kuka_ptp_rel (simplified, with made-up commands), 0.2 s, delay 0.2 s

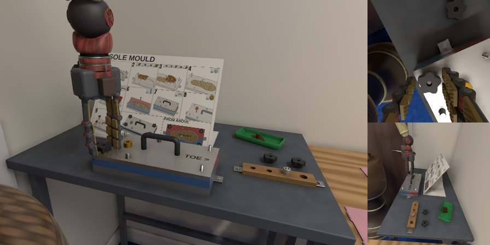R joints -4 4 41 109 0 26 120, 456 34 77, 1 0 -100, 90 -44 0, 44. Torso joints 246. Camera 17 -252 320, 92 19 -35, 21 -98 3

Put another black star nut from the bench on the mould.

PTP_REL {A1 -0.27, A2 -0.51, A3 -0.77, A4 -0.22, A5 0.02, A6 1.38, A7 -7.54}
